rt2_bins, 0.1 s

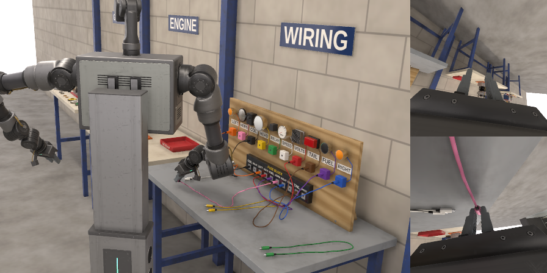R 504 -92 41, 37 53 -77, -83 56 0, 11. L 383 487 137, 69 -18 -71, 26 97 0, 30. Base. Camera -1596 -484 865, 95 12 -27, 13 -99 3

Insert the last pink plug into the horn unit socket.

0 133 123 138 128 128 117 255 128 128 128 128 128 128 186 128 128 128
